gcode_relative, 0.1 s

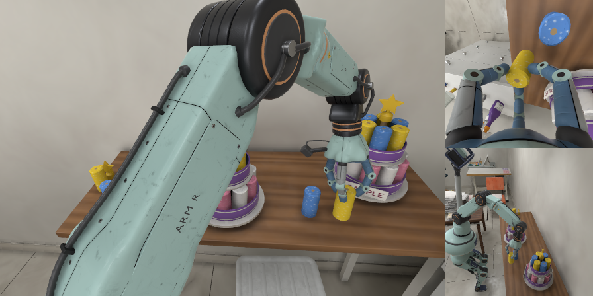R 375 -395 127, -28 -10 -96, 84 -51 -19, 36, tips 0 -26 146, 23 13 146, -22 13 146. Base. Camera -82 -164 559, 83 12 -55, 10 -99 -7

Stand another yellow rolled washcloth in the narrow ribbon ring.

G91 G1 X3.8 Y9.2 Z19.8 A0.0 B-0.1 C0.6 S21.9
